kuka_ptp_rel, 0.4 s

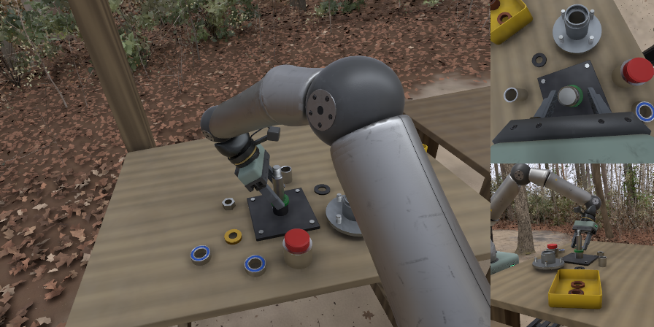R joints -8 38 18 82 -34 84 -41, 568 98 64, -12 -48 -87, -97 24 0, 59. Torso joints 403. Base. Camera -8 187 539, 84 -3 -54, -12 -98 -13

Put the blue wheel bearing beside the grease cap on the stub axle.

PTP_REL {A1 -0.44, A2 -4.57, A3 0.47, A4 -5.63, A5 1.59, A6 8.90, A7 -4.45}
